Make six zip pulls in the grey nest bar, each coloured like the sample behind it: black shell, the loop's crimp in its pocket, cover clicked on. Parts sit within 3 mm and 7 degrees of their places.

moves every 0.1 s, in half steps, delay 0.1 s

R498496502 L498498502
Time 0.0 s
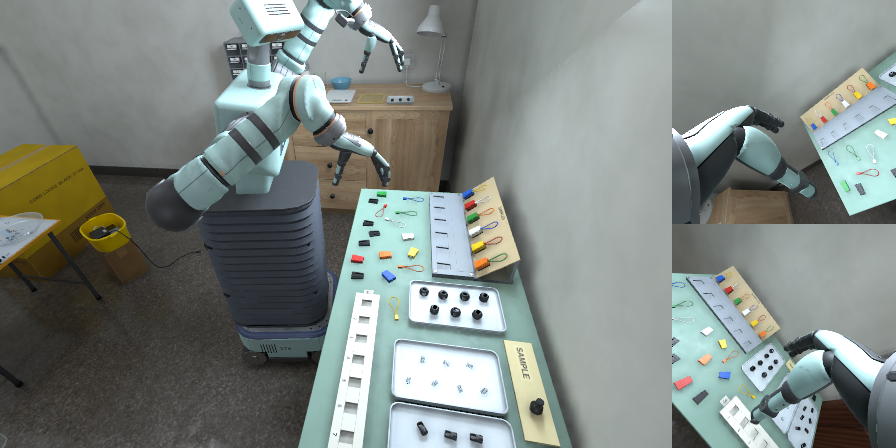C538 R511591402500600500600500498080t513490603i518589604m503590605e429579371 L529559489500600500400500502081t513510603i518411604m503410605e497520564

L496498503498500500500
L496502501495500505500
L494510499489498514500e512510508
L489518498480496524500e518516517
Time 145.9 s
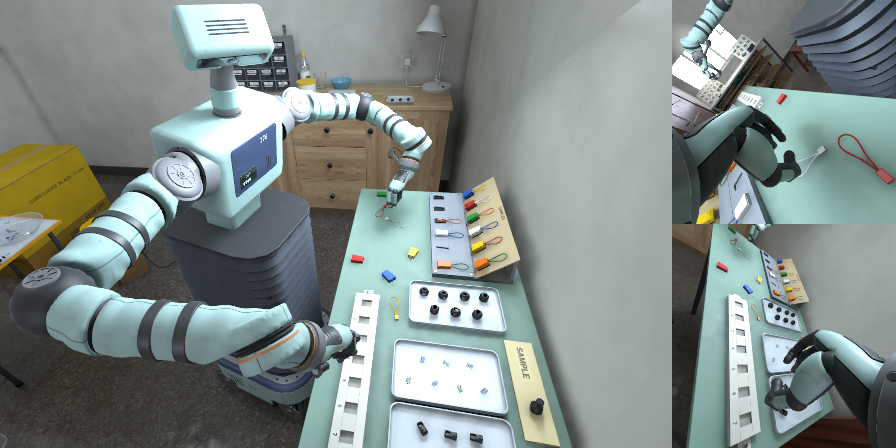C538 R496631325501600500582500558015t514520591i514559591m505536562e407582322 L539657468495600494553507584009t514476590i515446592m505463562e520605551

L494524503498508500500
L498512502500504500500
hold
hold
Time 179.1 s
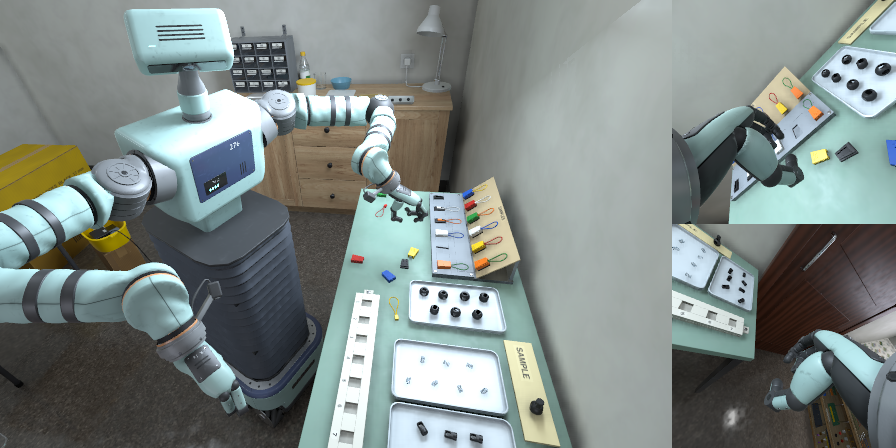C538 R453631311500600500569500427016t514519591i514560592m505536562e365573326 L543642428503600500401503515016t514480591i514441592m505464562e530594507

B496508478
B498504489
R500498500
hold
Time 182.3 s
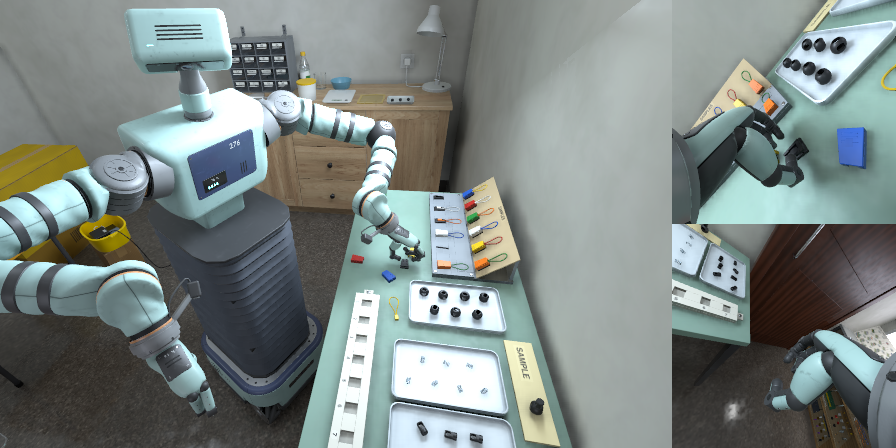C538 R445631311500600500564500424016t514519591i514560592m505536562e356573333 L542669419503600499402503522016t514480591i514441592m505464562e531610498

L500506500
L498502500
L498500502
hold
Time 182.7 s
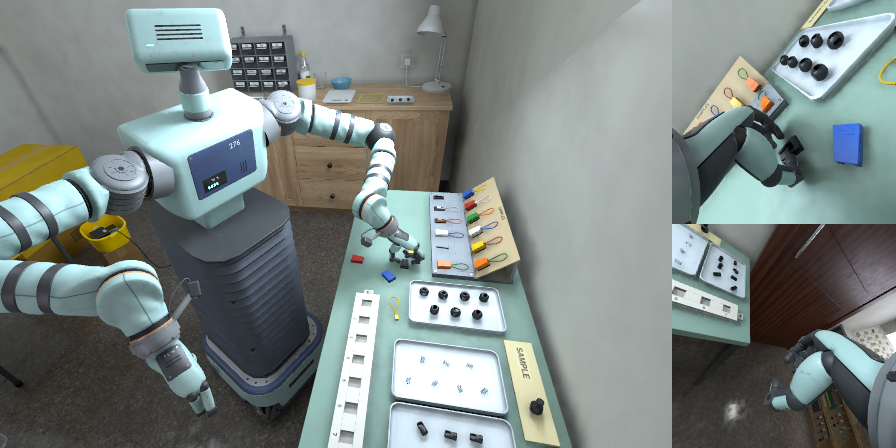C538 R445631311500600500564500424016t514519591i514560592m505536562e356573333 L542671419503600499402503522016t514480591i514441592m505464562e530611497

hold
Lt500497500i500503500
Lt500495500i500505500
hold
Li500505500
Lt500498500i500505500
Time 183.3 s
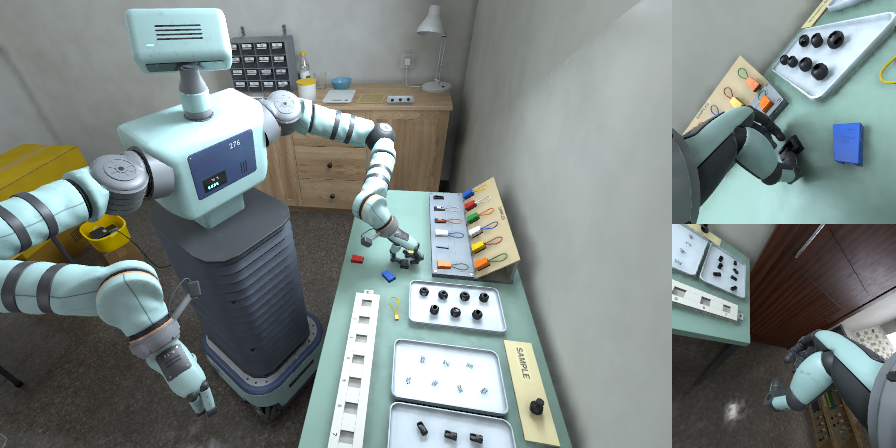C538 R445631311500600500564500424016t514519591i514560592m505536562e356573333 L542671419503600499402503522010t514477591i514445592m505464562e530611498

Li500505500
Lt500498500i500505500
Li500501500
Lt500499499i500502499
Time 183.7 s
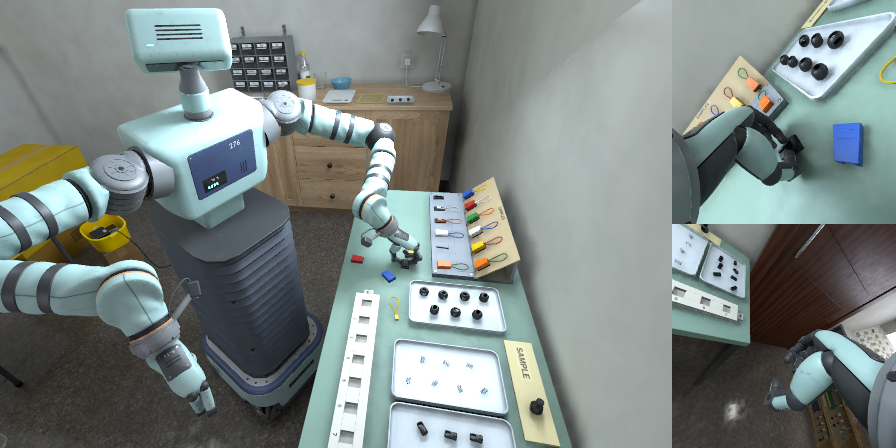C538 R445631311500600500564500424016t514519591i514560592m505536562e356573333 L542671419503600499402503522006t514475591i515450592m505464562e530611498

Li500502498m500500498
Lt501498498i501504498m500500497
hold
Lm500500497
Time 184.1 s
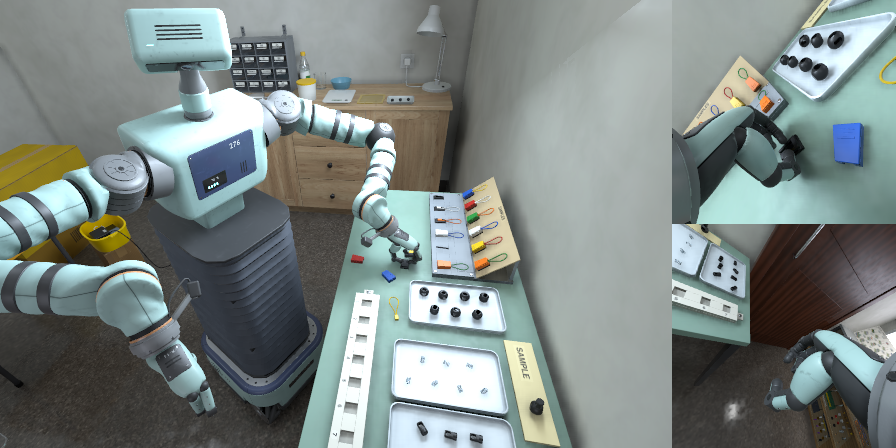C538 R445631311500600500564500424016t514519591i514560592m505536562e356573333 L542671419503600499402503522005t515475590i515450591m505463560e530611498

hold
Lm500500498
L498494502
L498472502
L500450500500502500500
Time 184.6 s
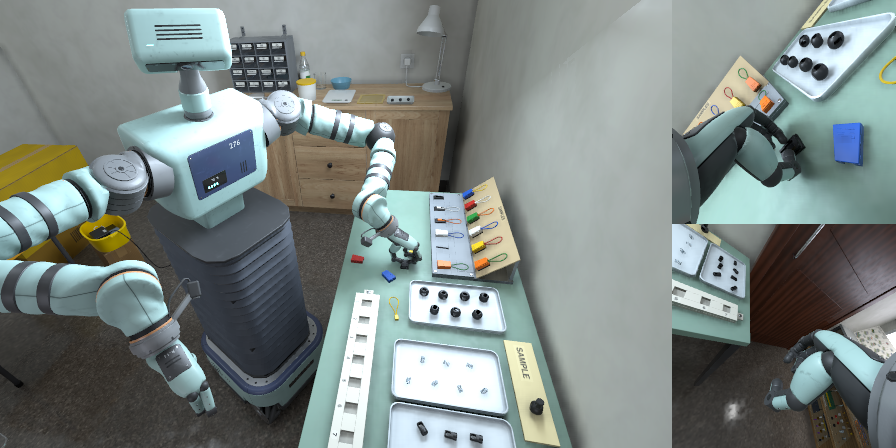C538 R445631311500600500564500424016t514519591i514560592m505536562e356573333 L542670419503600499402503522005t515474590i515450591m505463557e530611498

L500444500498514500500
L501448504498526500500
L503454504496532501500
L507462505496536503500
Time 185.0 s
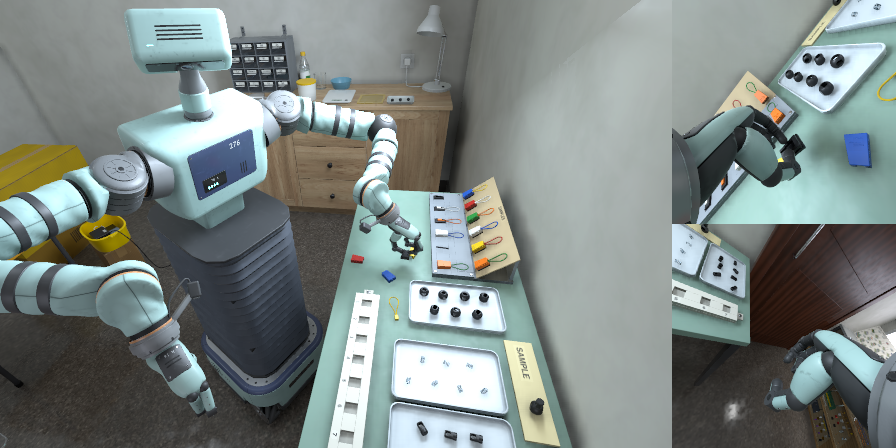C538 R445631311500600500564500424016t514519591i514560592m505536562e356573333 L542660419502600498405503532005t515474590i515450592m505463557e532605501

L518470509496538503500e502464540
L527478511496538503500
L531486512496538503500
L533490514496538503500
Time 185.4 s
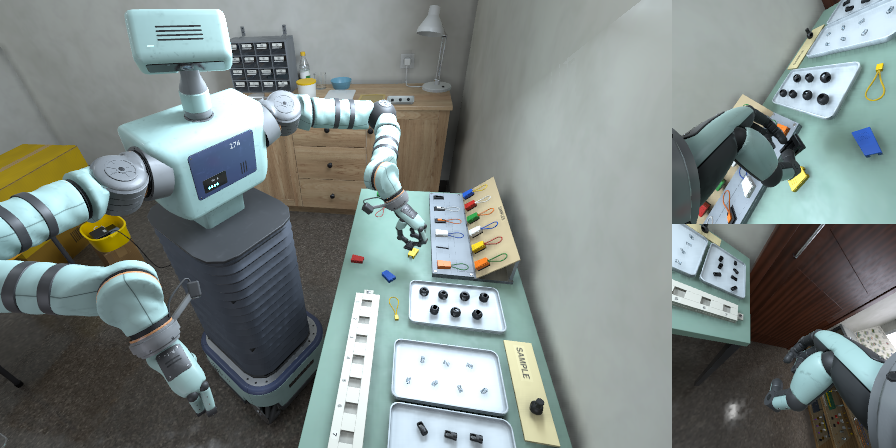C538 R445631311500600500564500424016t514519591i514560592m505536562e356574333 L545654420500600495418502557005t515474590i515450592m505463557e532598510

L533492514496538503500
L533496512497538505500
L533498512497538505500
L535496514496538503500
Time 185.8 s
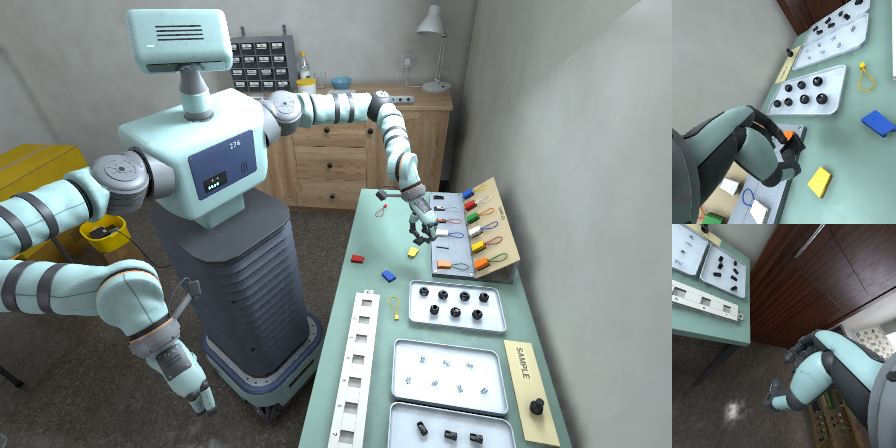C538 R445631312500600500564500424016t514519591i514560592m505536562e356573333 L553653423495600494437502578005t515474590i515450592m505463557e531593516

L535498512498538502500
L535500512498538502500
L533500512499538504500
L531504512499538504500
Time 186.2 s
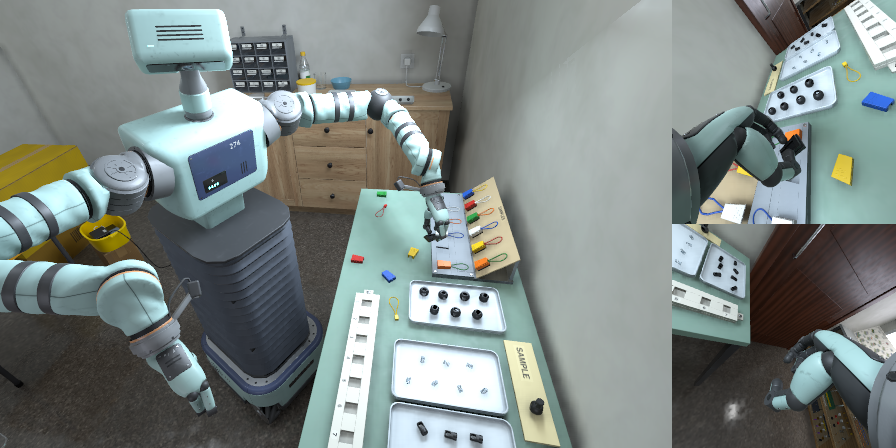C538 R445631311500600500564500424016t514519591i514560592m505536562e356573333 L561653425491599494462502592005t515474590i515450592m505463557e531593517

L531508510499538504500
L526514509499538504500
L518520507498536502500
L509524504500534502500
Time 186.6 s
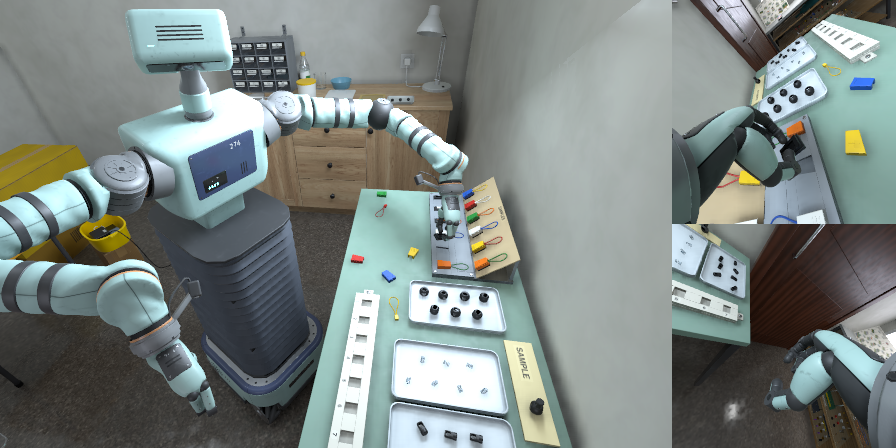C538 R445631312500600500564500424016t514519591i514560592m505536562e356573333 L568655427486599496489502599005t515474590i515450592m505463557e532599511

L500524502500530502500
L498520500500524502500
L498512500500516502500
L498506500500510500500
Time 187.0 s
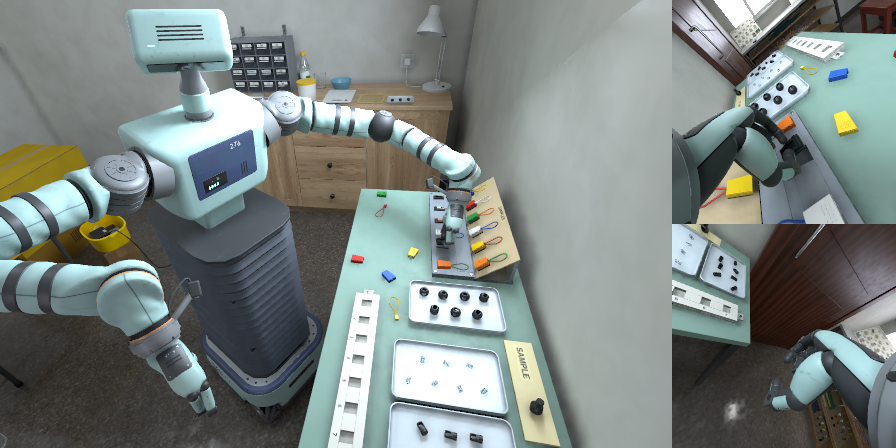C538 R445631311500600500564500424016t514519591i514560592m505536562e356573333 L569661428483599500512502599005t515474590i515450592m505463557e532605502

L498502502500506500500
hold
hold
hold
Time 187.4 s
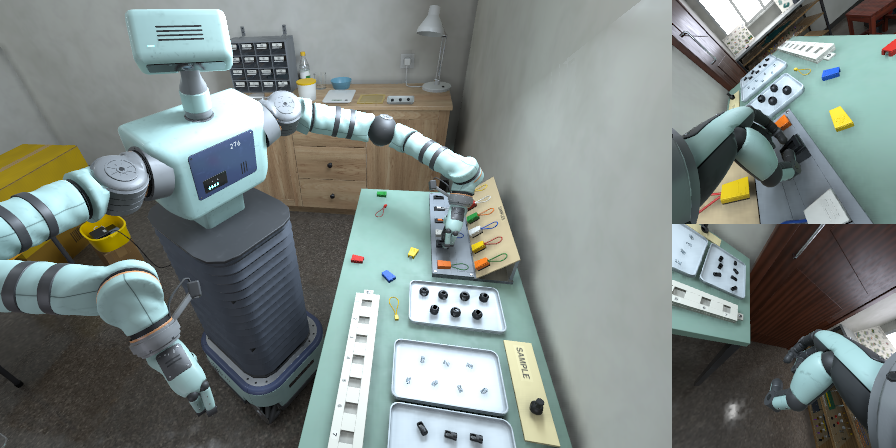C538 R445631311500600500564500424016t514519591i514560592m505536562e356573333 L569662428482598500517503598005t515474590i515450592m505463557e532606500

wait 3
L496502501502502502500
L496508501
L498510502502502502500
L498508502
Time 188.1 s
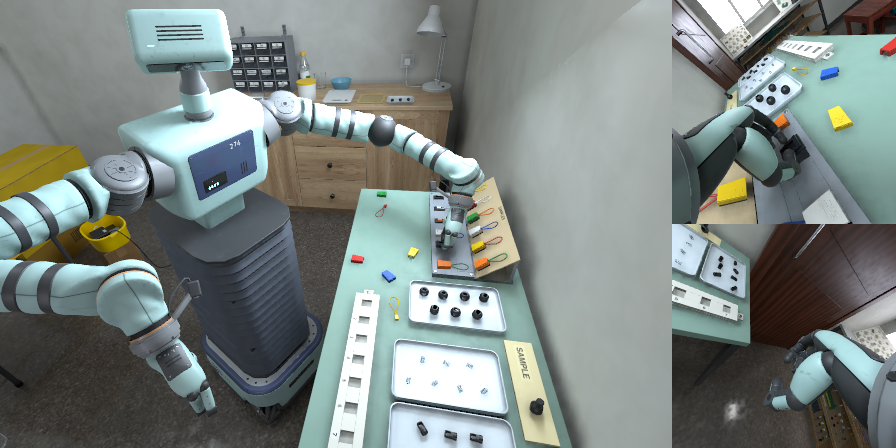C538 R445631311500600500564500424016t514519591i514560592m505536562e356573333 L569663428482598502518502598005t515474590i515450592m505463557e532607499

L498508500500500502500
L498508502
L498506502
L498504502
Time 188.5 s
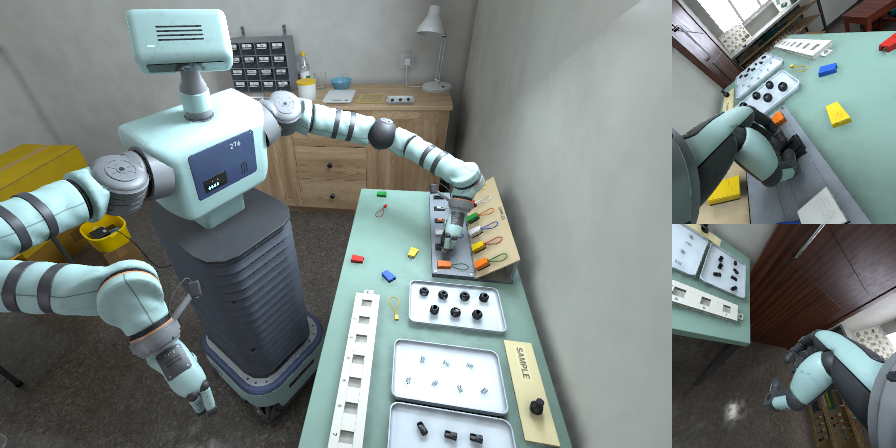C538 R445631311500600500564500424016t514519591i514560592m505536562e356573333 L569666428480598502519501598005t515474590i515450592m505463557e532608497

L500500500
L502498500
L504496499
L504498501500500498500
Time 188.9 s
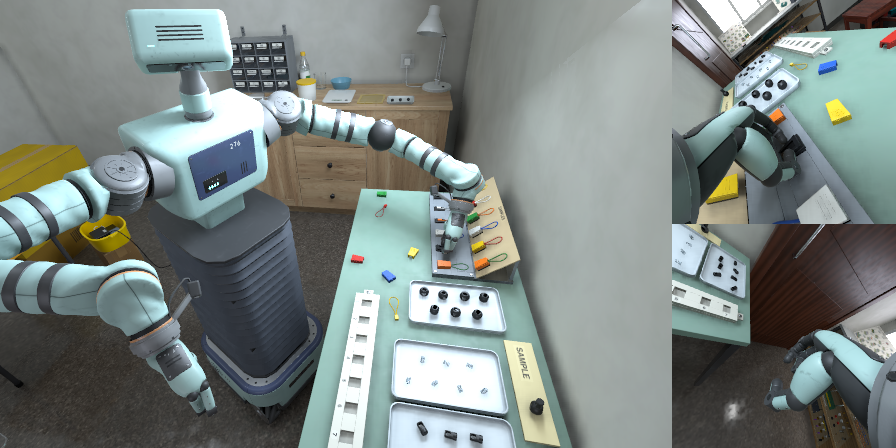C538 R445631311500600500564500424016t514519591i514560592m505536562e356573333 L569667428480598502519501598005t515474590i515450592m505463557e532609496

L500500502497500486500
L494502503495500476500
L494500503497500482500
hold
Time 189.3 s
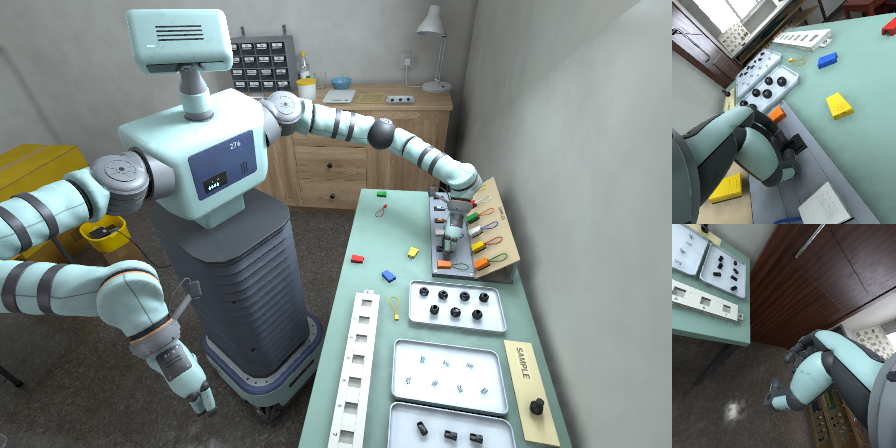C538 R445631311500600500564500424016t514519591i514560592m505536562e356573333 L570668428490599501519501598005t515474590i515451591m505463557e531608500

hold
hold
Lt499499500i500502499
Lt500499500i500500501
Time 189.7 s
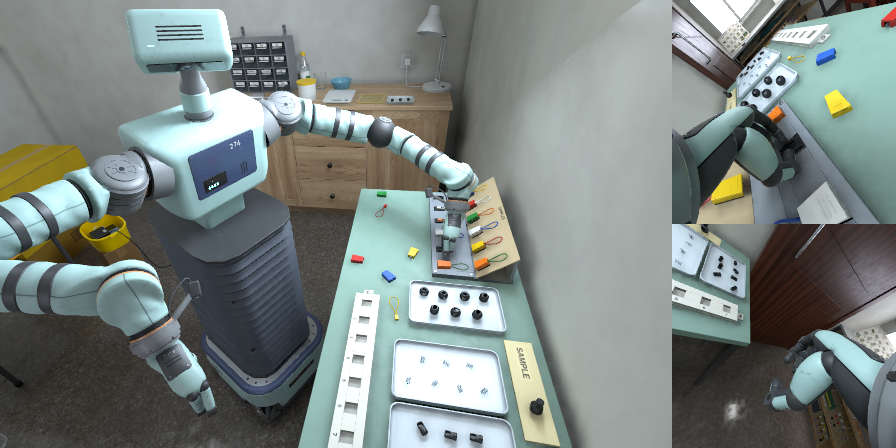C538 R445631311500600500564500424016t514519591i514560592m505536562e356573333 L570668428492600500519501598005t515474590i515451591m505463557e531608501

Lt500501500i500499500
Lt500502500i500498500
Lt500503500i500497500
Lt499506500i499492500m500500503
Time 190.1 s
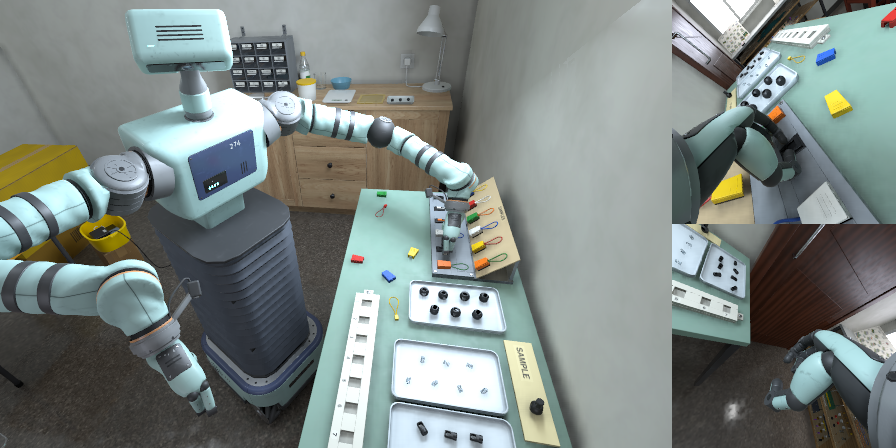C538 R445631312500600500564500424016t514519591i514560592m505536562e356573333 L570668428492600500519501598006t515475590i515450592m505463557e531608501

Lt499504500m500500504
Lm500500504
Li499498500m500500503
hold
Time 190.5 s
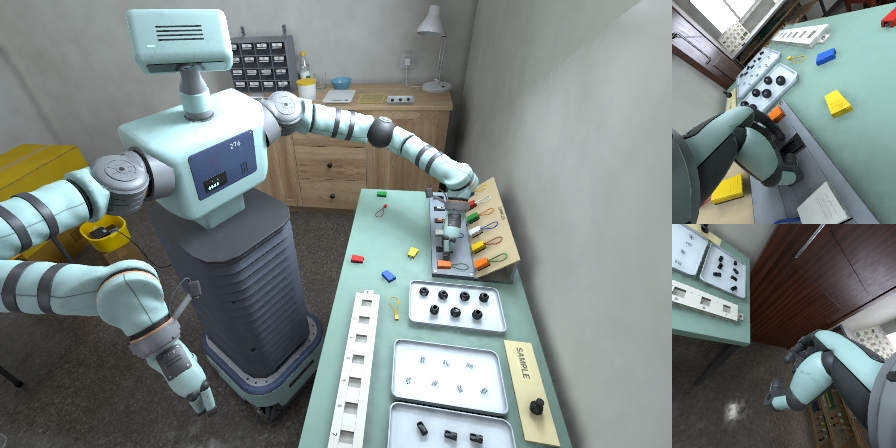C538 R445631311500600500564500424016t514519591i514560592m505536562e356573333 L570668428492600500519501598015t514480590i514442592m505464561e531608501

hold
hold
L498470502t500502500i500498500
L494444501
L471432499500502498500e505460526
